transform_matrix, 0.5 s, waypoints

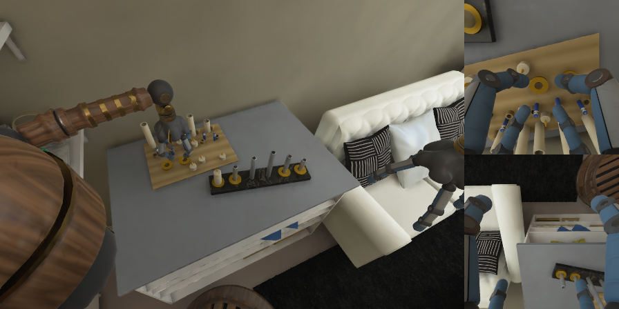R 584 -339 279, 2 -1 -100, 0 100 -1, 195, tips 0 -110 179, 109 0 179, 0 109 179, -109 0 179. L 565 463 129, 0 -1 -100, -97 23 0, 63, tips 0 42 179, 41 0 179, 0 -41 179, -41 0 179. Base. Head 22 50. Camera 107 29 806, 59 24 -77, 37 -93 0
right matrix: -1.000 0.003 0.015 0.584 0.002 1.000 -0.006 -0.339 -0.015 -0.006 -1.000 0.279; gripper: 0.195; thumb: 0.000 -0.110 0.179; index: 0.109 0.000 0.179; middle: 0.000 0.109 0.179; ring: -0.109 0.000 0.179
left matrix: -0.226 -0.974 -0.003 0.565 -0.974 0.226 -0.007 0.463 0.008 0.001 -1.000 0.129; gripper: 0.063; thumb: 0.000 0.042 0.179; index: 0.041 0.000 0.179; middle: 0.000 -0.041 0.179; ring: -0.041 0.000 0.179
base: 0.000 0.000 0.000
head: 0.384 0.874

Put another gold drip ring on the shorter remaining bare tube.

right matrix: -1.000 0.002 0.015 0.584 0.002 1.000 -0.006 -0.339 -0.015 -0.006 -1.000 0.279
left matrix: -0.224 -0.975 -0.004 0.542 -0.975 0.224 0.000 0.537 0.001 0.004 -1.000 0.087
